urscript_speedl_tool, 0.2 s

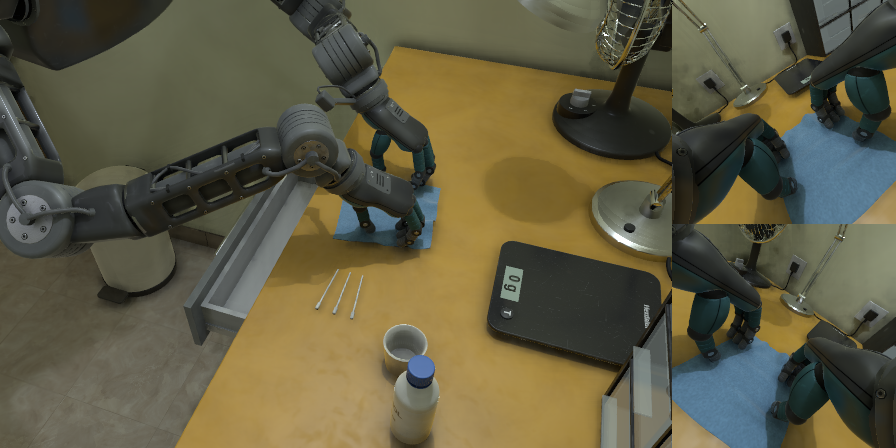R 75 646 635, 4 99 11, 100 -3 -6, 30, tips 15 25 124, 21 69 125, 4 70 125, -12 70 121. L 101 646 739, -1 99 -12, -94 4 35, 30, tips 15 -24 124, 21 -69 125, 4 -71 125, -13 -69 121. Base. Camera 1561, 0 71 70, 100 0 0

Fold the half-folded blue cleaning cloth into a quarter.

speedl(in_tool([0.003, -0.003, -0.025, 0.00, 0.00, 0.00]), a=5) # right
rq_move(181) # right
set_thumb([0.006, 0.049, -0.004]) # right
set_index([-0.002, -0.006, -0.004]) # right
set_middle([0.001, -0.017, -0.005]) # right
set_ring([0.000, -0.025, 0.000]) # right
speedl(in_tool([0.004, 0.005, -0.022, 0.00, 0.00, 0.00]), a=5) # left
rq_move(159) # left
set_thumb([0.000, 0.000, 0.000]) # left
set_index([0.000, 0.000, 0.000]) # left
set_middle([0.002, 0.007, 0.001]) # left
set_ring([0.000, 0.000, 0.000]) # left
set_base([0.000, 0.000, 0.00])
